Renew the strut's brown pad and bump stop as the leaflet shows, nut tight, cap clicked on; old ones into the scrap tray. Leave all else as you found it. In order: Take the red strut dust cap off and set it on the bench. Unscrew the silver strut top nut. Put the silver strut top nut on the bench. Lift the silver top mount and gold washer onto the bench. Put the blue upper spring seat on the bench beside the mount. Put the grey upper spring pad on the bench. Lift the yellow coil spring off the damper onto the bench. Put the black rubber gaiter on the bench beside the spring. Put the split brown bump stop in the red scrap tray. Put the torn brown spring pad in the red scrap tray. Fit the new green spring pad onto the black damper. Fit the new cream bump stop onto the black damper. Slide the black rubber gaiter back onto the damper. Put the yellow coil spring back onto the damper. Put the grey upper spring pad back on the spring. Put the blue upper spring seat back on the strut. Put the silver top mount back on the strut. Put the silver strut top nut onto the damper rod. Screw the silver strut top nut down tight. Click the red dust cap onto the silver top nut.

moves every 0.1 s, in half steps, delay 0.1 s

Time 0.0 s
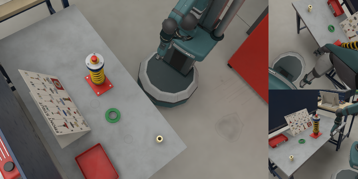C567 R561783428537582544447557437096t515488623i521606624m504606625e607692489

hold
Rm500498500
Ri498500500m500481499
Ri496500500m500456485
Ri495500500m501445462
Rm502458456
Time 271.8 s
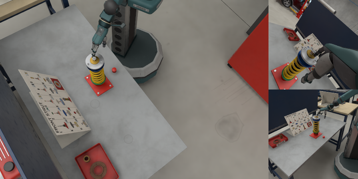C567 R465770418488597481448477418057t515497625i514594625m506544575e524678517

R519500482i503501501
R512500477500496500500i502503500
R501500475i501505500
R494500477i500506499
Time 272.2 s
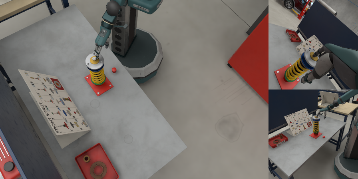C567 R469770416489597480450477416056t515496625i516590627m506544575e524678516

R484500481i499509498
R477500488500502500500i498510498
R475500499500504500500i498509498
R477500508500504500500i497506498
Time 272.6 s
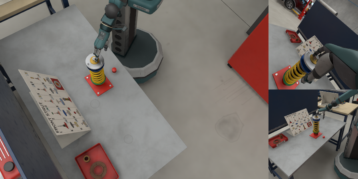C567 R467770412488597481450477416058t515496625i518595626m506544575e523679513

R481500516500504500500i497502499
R488500523500504500500i497499500
R497500525i498497501
R506500521500502500500i499495501
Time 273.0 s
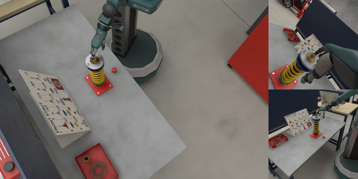C567 R463770414488597481448477418062t515496625i515603624m506544575e522679514

R514500518500500500500i500493502
R518500511500498500500i501494501
R523500502500496500500i502494501
R522500496i503495501
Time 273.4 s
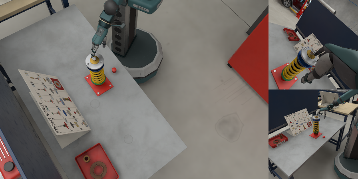C567 R465770418488597481448477418060t515496625i512599625m506544575e524678517

R517500493500496500500
Ri504501501
hold
Ri502503500
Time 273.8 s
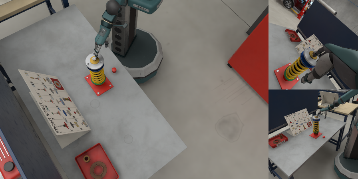C567 R468770418488597480449477417057t515496625i515593626m506544575e524678517

R501500496i501505499
R504500489500498500500
R505500483i500506499
R499500476500498500500i500508499
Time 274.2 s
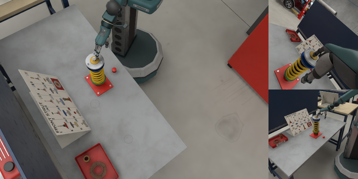C567 R469770417488597480450477417056t515496625i516592626m506544575e524678517

R493500475i499508499
R484500481i498510498
R479500488500502500500i497507498
R477500498500504500500i497505498
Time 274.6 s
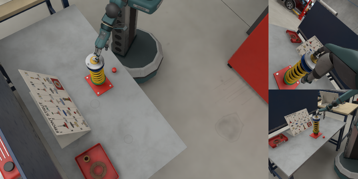C567 R468770413489597481451477416059t515496625i517597626m506544575e523679514

R477500506500504500500
R482502514500504500500i498499500
R489500518500504500500i499497500
R496500523i499496501
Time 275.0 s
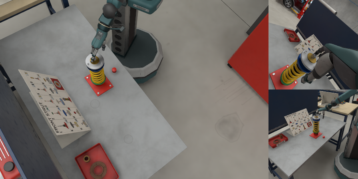C567 R464770413488597481449477417062t515496625i515603624m506544575e522680513

R505500524500502500500i500494501
R512500518500500500500i501495501
R519502513i501493501
R523502504500496500500i502494502
